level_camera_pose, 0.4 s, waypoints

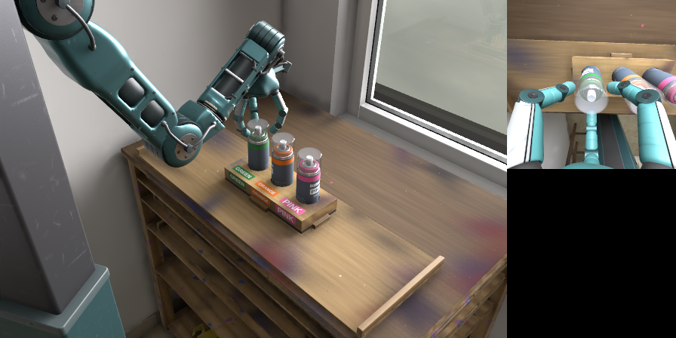R -2 606 1002, 0 100 0, 22 0 -98, 56, tips 0 -37 152, 31 18 152, -31 18 152. Base. Camera 769, -1 59 81, 100 2 0
R499652501500600500522500402056t500500500i500500500m500500500 B500500500

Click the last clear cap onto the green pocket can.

R496641497509599510523508403090t500484500i515509500m485508500
